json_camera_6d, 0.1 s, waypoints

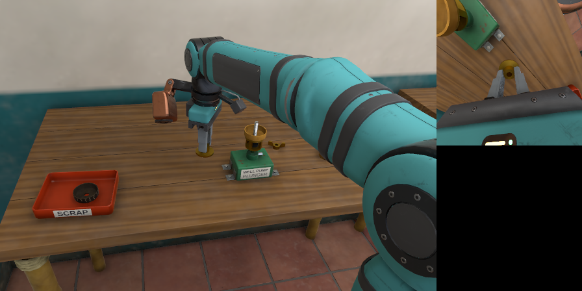R -34 -4 834, -5 82 57, -30 53 -79, 22. Camera 1416, 5 -82 -57
{"arm": {"position": [-0.034, -0.004, 0.834], "rotation": [0.954, 0.207, -0.217, -0.296, 0.533, -0.793], "gripper": 0.022}}

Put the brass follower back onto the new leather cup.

{"arm": {"position": [0.001, -0.069, 0.796], "rotation": [0.954, 0.209, -0.217, -0.298, 0.544, -0.784], "gripper": 0.017}}
